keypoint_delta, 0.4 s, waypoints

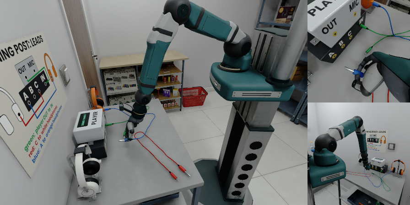R -144 548 553, -16 72 -68, -32 61 72, 2, tips 18 34 106, 20 58 107, 7 44 63. Base. Camera 594, -2 51 86, 100 4 0

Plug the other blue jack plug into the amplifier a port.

R459524485487501504493497498t503513493i501488493m500500500 B500500500
